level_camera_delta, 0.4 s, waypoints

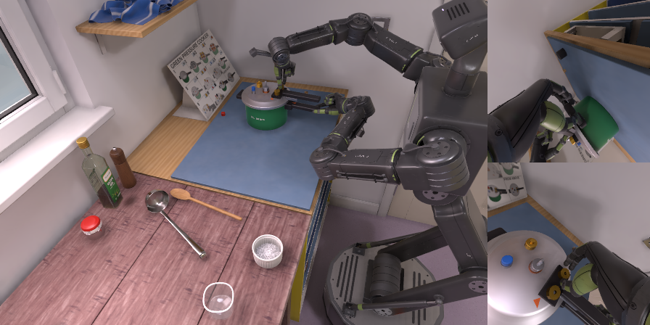R 106 688 1242, 0 100 0, 29 0 96, 25, tips 13 26 124, 22 67 125, 6 65 124, -10 43 56, -22 42 51. L 247 763 1142, -89 30 34, -42 -27 -87, 23, tips 15 -27 124, 24 -64 125, 6 -67 125, -10 -43 56, -22 -42 51. Base. Camera 877, -5 67 74, 100 7 0

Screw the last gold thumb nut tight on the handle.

R501497500500398500504t501498500i501501500m500504501r500498506l501498506 L501499500500500500485t500487496i500503499m500510497r500500500l500500500 B500500500
